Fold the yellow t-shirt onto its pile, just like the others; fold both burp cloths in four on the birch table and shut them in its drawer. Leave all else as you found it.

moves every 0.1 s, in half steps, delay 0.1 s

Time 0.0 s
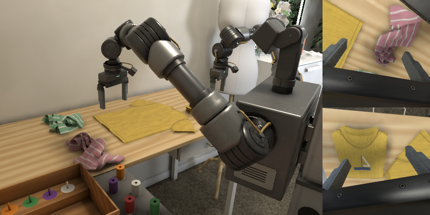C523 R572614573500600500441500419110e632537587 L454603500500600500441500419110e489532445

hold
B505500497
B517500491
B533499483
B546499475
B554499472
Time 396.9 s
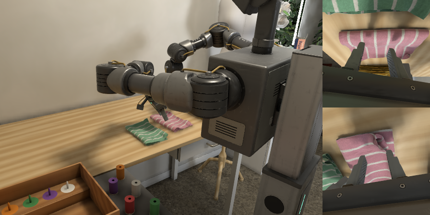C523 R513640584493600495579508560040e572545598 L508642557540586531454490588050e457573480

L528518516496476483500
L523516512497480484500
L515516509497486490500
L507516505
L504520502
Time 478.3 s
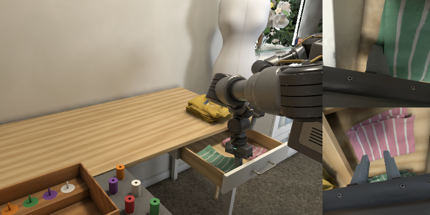C523 R609649550495600507560509420030e665548542 L589679500510599486441517579000e553575468

L510504510
L510502510
L510502510
L510502510
L509502508
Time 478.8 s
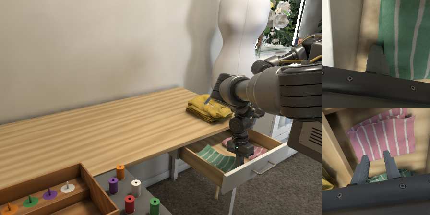C523 R609649550495600507560509420030e665548542 L591679502510599486441517579000e557575469

L507502505
L504502502
hold
hold
L502490499
L500480500500502500510
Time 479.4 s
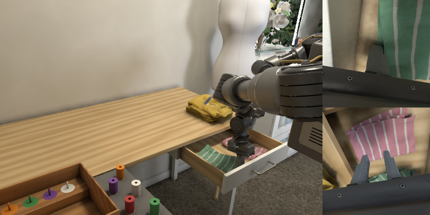C523 R609649550495600507560509420030e665548542 L592679503510599486441517579000e558575469

L497476500502512499508
L496480498503524497512
L496482498505532496500
L495484497505534496512
L493486498503536497500
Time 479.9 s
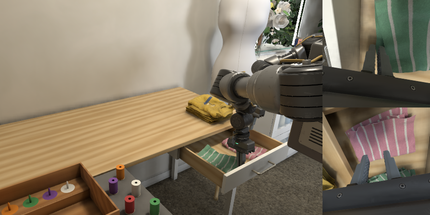C523 R609649550495600507560509420030e665548542 L592674503510599487455516588017e555570470

L492486496503538497507
L493488495505540496500
L492486496506542495507
L492490496505542496500e485496497
L493490495505542496508e485500497
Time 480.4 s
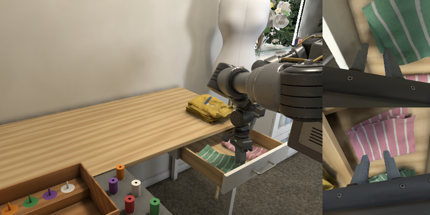C523 R609649550495600507560509420030e665548542 L590671502508599488486513598032e553566471

L493494495505542496500
L492494493506542495507
L492496493505542496500
L494496492505542496507e483498495
L494500492505542496500
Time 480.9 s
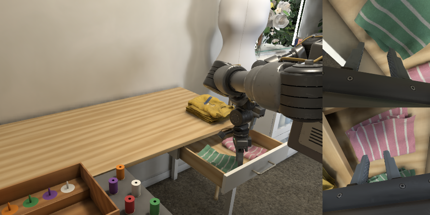C523 R609649550495600507560509420030e665548542 L588669501507599489521509597053e549564471

L494502492505542496506
L492502493505540496500
L494502492505538496506
L494504492505538496500e485500494
L494506492505538496506
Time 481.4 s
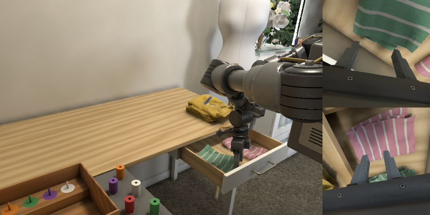C523 R609649550495600507560509420030e665548542 L587670499507599491552504585066e547564470

L495508491505534496500
L495508494506530498500e487510493
L496506495503520497500e487512493
L497502497502510499500
hold
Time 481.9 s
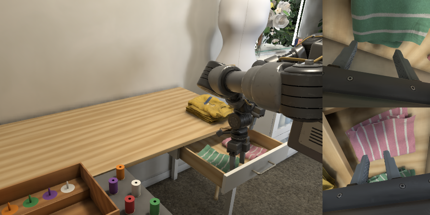C523 R609649550495600507560509420030e665548542 L586671497508599493571500571072e544566469

hold
hold
L502506499
L503512500498500501497
L501520502498500501497
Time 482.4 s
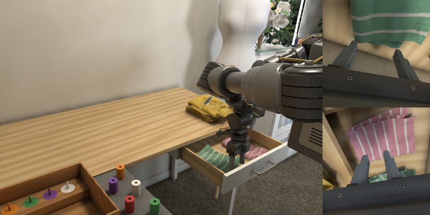C523 R609649550495600507560509420030e665548542 L586672497507599492571500570072e545566469

L501522502
L498526501
L500526500e509526495
L500522500e506524495
L500518500
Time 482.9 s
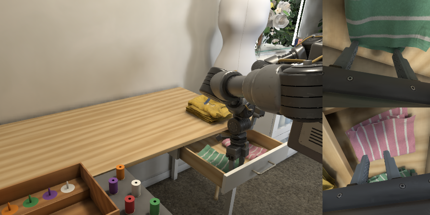C523 R609649550495600507560509420030e665548542 L586678498507599492571501570069e547571468

L500512500498500501500
L500504500498500501503
L501504502500498500500
L501506502500498500507
L503506503500496500500
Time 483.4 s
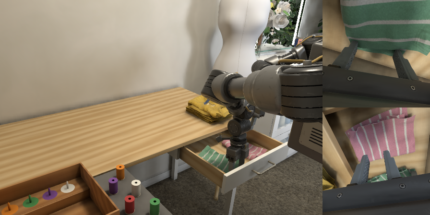C523 R609649550495600507560509420030e665548542 L586679498506599492571501571075e548572468

L503504503500496500504
L504504505
L504504505500498500505
L504504505500498500500
L504506505500496500505
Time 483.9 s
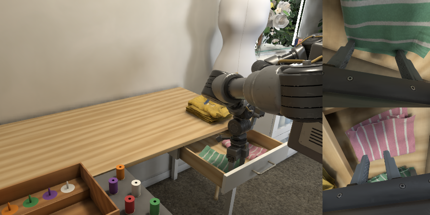C523 R609649550495600507560509420030e665548542 L587679499507599492569501572082e549572468

hold
L503504503500496500504
L504504505
L502504506498496501505
L504504505
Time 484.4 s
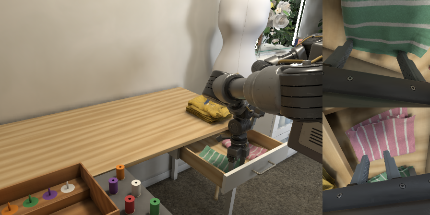C523 R609649550495600507560509420030e665548542 L587679500507600492567501574093e550573468

L503504503500496500500
hold
hold
hold
L498488501
L497470503
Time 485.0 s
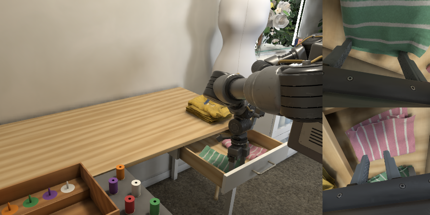C523 R609649550495600507560509420030e665548542 L588679500507600493566501575094e550573468

L497458505
L497454505
L497456503498494501500
L494458502498488501500
L492458499500484500500
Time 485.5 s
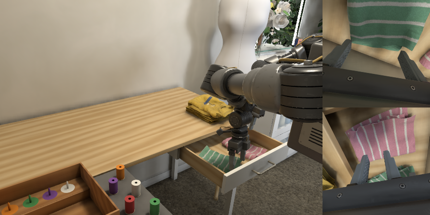C523 R609649550495600507560509420030e665548542 L587669501506600493564502577094e546566469

L487454500501482502500
L483448498501480502500
L482446497500476503500
L479442496500474503500
L475440494500472503500
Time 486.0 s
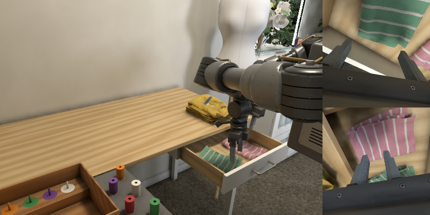C523 R609649550495600507560509420030e665548542 L583657501506600494550502587094e539559468

L470438491501472504500
L466438489501470504497
L462436487501468502497e455448485
L456438487501468502500e455436485
Re500502500 L452440482500468503500e455436479
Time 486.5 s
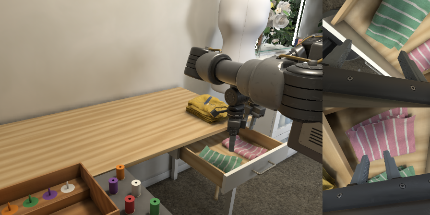C523 R609649550495600507560509420030e665548542 L575642499505600497527502596091e528547465

Re494494499 L451442480500468503500e454444475
L447444478500468503500e458442473
L444446478501470504500e458438470
L443454477501472504500
L443456477500472503500
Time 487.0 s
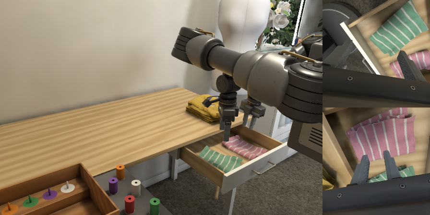C523 R609649550495600507560509420030e664547542 L563629494502600499501501600091e518534458

L443460477500472503500
L443462477500474503500e459462461
L447468476501478502500e468454464
L450472479501480502500e472458466
L455476479500482503500
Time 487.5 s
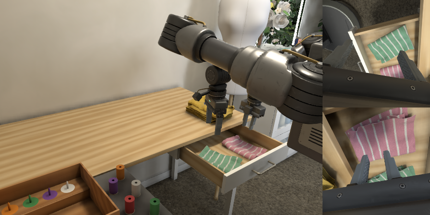C523 R609649550495600507560509420030e664547542 L550620488501600500480500598091e509525449

L463480483498484501500
L476488489500490500500
L491496495
hold
hold
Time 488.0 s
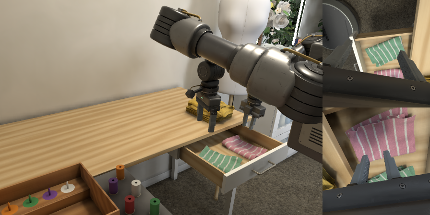C523 R609649550495600507560509420030e664547542 L543617485500600500471500596091e505523445

hold
hold
R507492489501500502500
R514486479503500503497
R523480468505500506500
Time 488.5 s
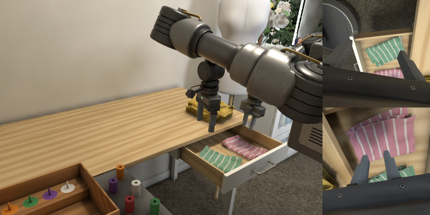C523 R610649549494600507560510420030e666546543 L543617485500600500472500596091e505523445

R527478463505498506500
R530478458506498508500
R532478454506498508497
R536482448508500509500
R537484447506500511497
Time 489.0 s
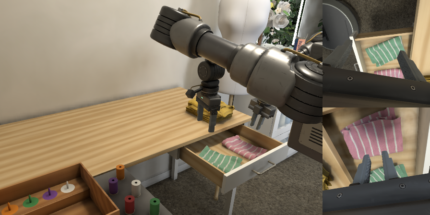C523 R617643539488598513560517422024e677544544 L544617485500600500472500596091e505523445

R539488446507498512500
R540490445509498511500e537500501
R539498443509498511500e530506499
R539502443510498512495
R537510444510498512500
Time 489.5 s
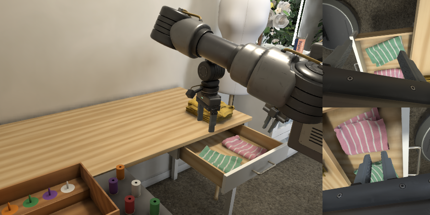C523 R626641527478596519558528424016e687545544 L544617485500600500472500596091e505523445

R537514450510498512500 L500500500
R523512468
R512506486
hold
R499500498500500500500
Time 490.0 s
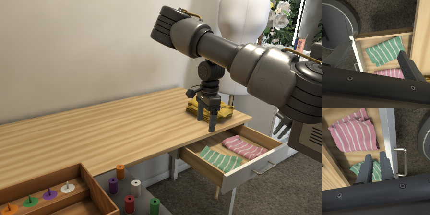C523 R632643518471593524557537426016e690550543 L544617485500600500472500596091e505523445

hold
R500500500
R507508492503500503497
R517520479506498508500
R524530466509498511500
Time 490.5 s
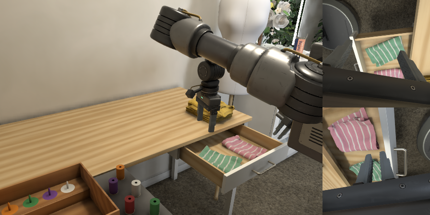C523 R633644518470592525556538427016e692553543 L543617485500600500472500596091e505523445

R525536464508498514500
R521540468508498514496
R514542476508498514500
R512542483510500512500
R511542491509500511500e630596403
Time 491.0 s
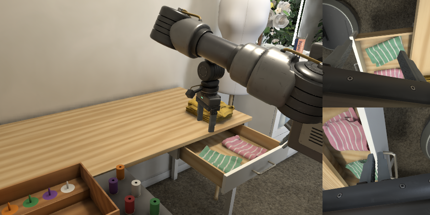C523 R637654510461587530553548430007e716576532 L544617485500600500472500596091e505523445

R509542498510498510500e603584405
R504542505509498511500
R502544509510498510493
R496542511509500511500
R495540509509500511500
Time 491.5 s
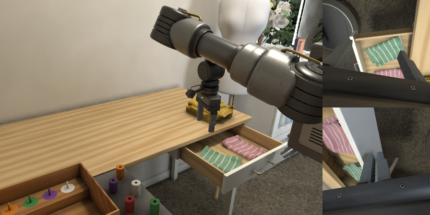C523 R639664509455582535550556434002e731592515 L544617485500600500472500596091e505523445

R493534511508500509500
R493528508505498506500
R495516507
R498506504501500502500
R500500500
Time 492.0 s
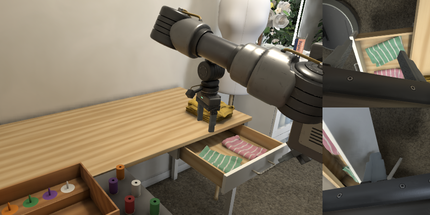C523 R638671511450578538548561437000e731596511 L544617485500600500472500596091e505523445

hold
hold
R497500503
R493500508501500502500
R488500514
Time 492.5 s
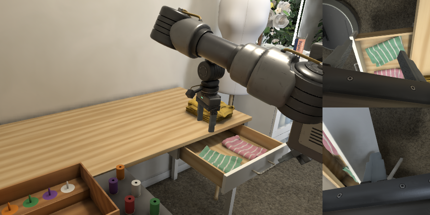C523 R637671511450578538547561437000e731597511 L544617485500600500472500596091e505523445

R487500518501500502500
R483500524503500500500
R478502528504500502500
R475502533
R468502541504500505500
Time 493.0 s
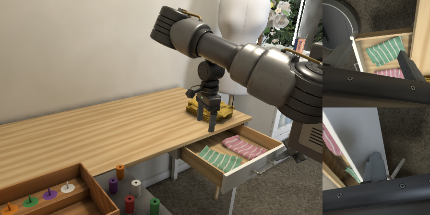C523 R634671516449576540546563438000e728597513 L544617485500600500472500596091e505523445

R465502546
R463502550505500503500e471498521
R460502555505500503500
R458502557507500505500
R457502558507500505500
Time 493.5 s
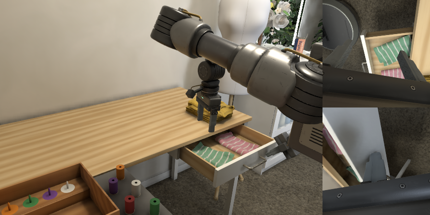C523 R626672526447574542545566440000e722596518 L544617485500600500472500596091e505523445

R455502559
R455504559505500503500
R453504563507500505500
R454504560507500505500
R455504559507500505500e460502517
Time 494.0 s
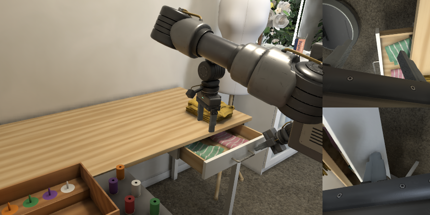C523 R617672539445570545542570443000e715597521 L544617485500600500472500596091e505523445

R455504559505500503500e457502517
R455504559505500503500e458502515
R457504558505500503500
R458504554505500503500
R462504551505500503500
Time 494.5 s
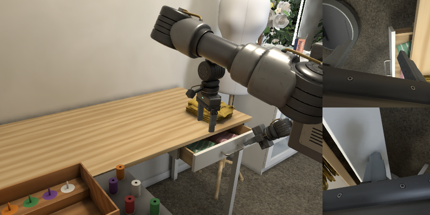C523 R607672552443566548540574446000e706598524 L544617485500600500472500596091e505523445

R463504547
R468504543503498503500
R470504539503498503500
R473504534504500502500
R475506530504500502500
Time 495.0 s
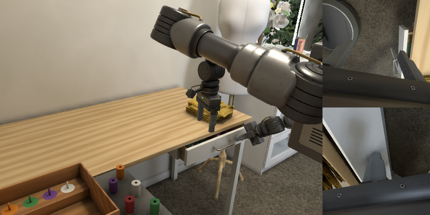C523 R600672561441564550539576448000e699599525 L544617485500600500472500596091e505523445

R480506526
R483506521501500502500
R488506514
hold
hold
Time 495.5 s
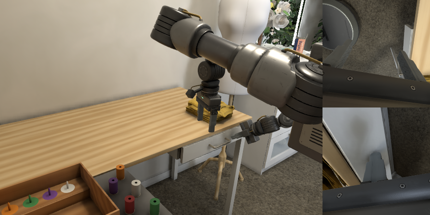C523 R597672565440562551537578450000e696599525 L544617485500600500472500596091e505523445

hold
R493504508
R490504510500500500500
R488504514
R487504516501500502500
R485504517
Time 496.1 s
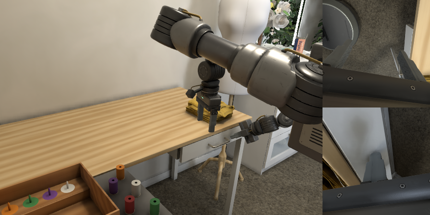C523 R596672567440562551537578450000e695600525 L544617485500600500472500596091e505523445

R485504517
R487504516
R488504514501498502500
hold
R490504513
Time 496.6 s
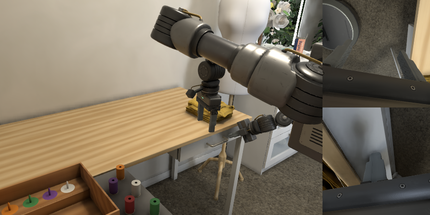C523 R595672568440561552537579451000e693600525 L544616485500600500472500596091e505523445

hold
hold
R498498501 L498502504500500500519
R508492488
R517486473500500500500e528488503
R528482462
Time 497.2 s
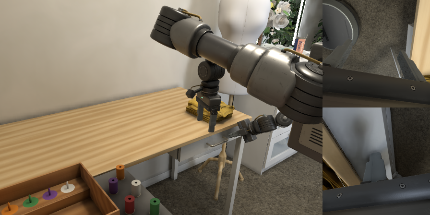C523 R595671567439561551537579451000e696599526 L543617486500600500471500596102e505523445

R529478459
R527482463500500500510
R523486471499502498509
R522488472496502495519
R522484470494502492500
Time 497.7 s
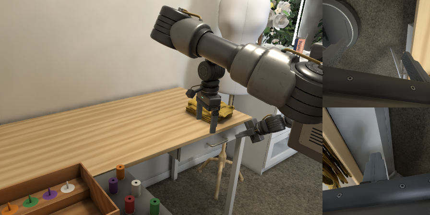C523 R602667559440561552537578450009e704597525 L544617486500600500472500596110e505523445

R525478467492502491519
R527472466492502491500
R528468465490502490515
R527462463488504489500
R527456466488504489517
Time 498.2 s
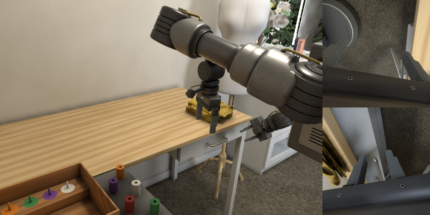C523 R608661551446569548542572444047e709592527 L544617486500600500472500596110e505523445

R527450466490504488500e503458523 L499500498
R525446470489504486517
R521440475489504486500
R519438479487504487515
R516436482488504489500
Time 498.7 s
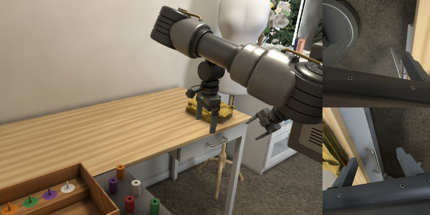C523 R614648544455578544547562437084e708581533 L543617485500600500472500596110e505523445

R513436484490504488511
R511440488490502488500
R509444492491502489508e453426530
R507448497491504489500e461422531
R506454498494504492500e465424523
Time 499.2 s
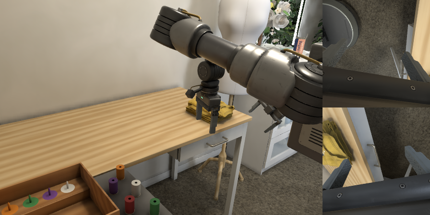C523 R617634541463584539550553432110e698566540 L543617485500600500472500596110e505523445

R503472497495502494500
hold
hold
hold
hold
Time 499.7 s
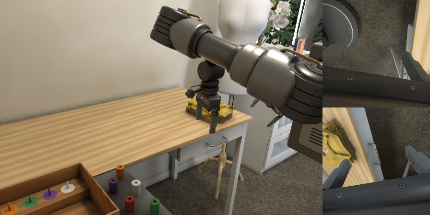C523 R618629541466587537551550430110e695561542 L543617485500600500472500596110e505523445

R500500500
hold
hold
hold
hold
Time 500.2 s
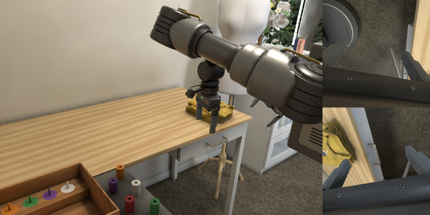C523 R618629541466587537551550430110e695561542 L543617485500600500472500596110e505523445

hold
hold
hold
hold
hold
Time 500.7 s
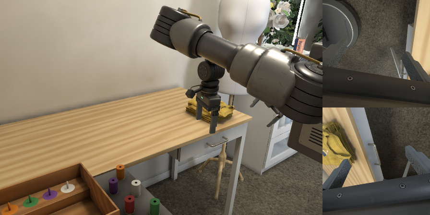C523 R618629541466587537551550430110e695561542 L543617485500600500472500596110e505523445

done
